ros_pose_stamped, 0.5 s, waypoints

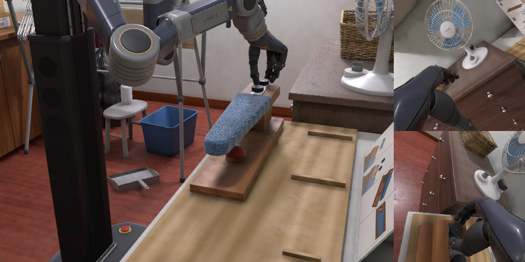R 461 39 146, 0 0 -100, 48 88 0, 34, tips 14 23 124, 24 71 125, 6 71 126, -10 40 63, -21 38 57. L 323 357 243, 34 0 -94, -94 0 -34, 96, tips 15 12 123, 21 -106 124, 4 -106 125, -13 -107 122, -28 -104 102. Base. Camera 705 -1077 477, -33 86 -39, 93 36 -1
right_pose: {position: {x: 0.4615, y: 0.0387, z: 0.1462}, orientation: {x: -0.248, y: -0.969, z: 0.001, w: 0.001}}
right_gripper: {position: 0.0336}
right_thumb: {thumb_x: 0.0142, thumb_y: 0.0225, thumb_z: 0.1243}
right_index: {index_x: 0.0235, index_y: 0.0711, index_z: 0.1250}
right_middle: {middle_x: 0.0064, middle_y: 0.0710, middle_z: 0.1256}
right_ring: {ring_x: -0.0096, ring_y: 0.0404, ring_z: 0.0632}
right_little: {little_x: -0.0214, little_y: 0.0384, little_z: 0.0574}
left_pose: {position: {x: 0.3229, y: 0.3573, z: 0.2427}, orientation: {x: -0.696, y: 0.697, z: -0.121, w: 0.124}}
left_gripper: {position: 0.0960}
left_thumb: {thumb_x: 0.0150, thumb_y: 0.0120, thumb_z: 0.1231}
left_index: {index_x: 0.0211, index_y: -0.1057, index_z: 0.1242}
left_middle: {middle_x: 0.0040, middle_y: -0.1062, middle_z: 0.1253}
left_ring: {ring_x: -0.0126, ring_y: -0.1069, ring_z: 0.1215}
left_little: {little_x: -0.0282, little_y: -0.1044, little_z: 0.1022}
base: {forward: 0.0000, left: 0.0000, turn_left: 0.000}

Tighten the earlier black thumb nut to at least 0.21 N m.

right_pose: {position: {x: 0.4622, y: 0.0378, z: 0.1444}, orientation: {x: -0.252, y: -0.968, z: 0.001, w: 0.001}}
right_gripper: {position: 0.0237}
right_thumb: {thumb_x: 0.0149, thumb_y: 0.0240, thumb_z: 0.1243}
right_index: {index_x: 0.0235, index_y: 0.0647, index_z: 0.1250}
right_middle: {middle_x: 0.0064, middle_y: 0.0622, middle_z: 0.1251}
right_ring: {ring_x: -0.0096, ring_y: 0.0404, ring_z: 0.0662}
right_little: {little_x: -0.0214, little_y: 0.0394, little_z: 0.0594}
left_pose: {position: {x: 0.3233, y: 0.3573, z: 0.2425}, orientation: {x: -0.695, y: 0.697, z: -0.121, w: 0.124}}
base: {forward: 0.0000, left: 0.0001, turn_left: 0.000}
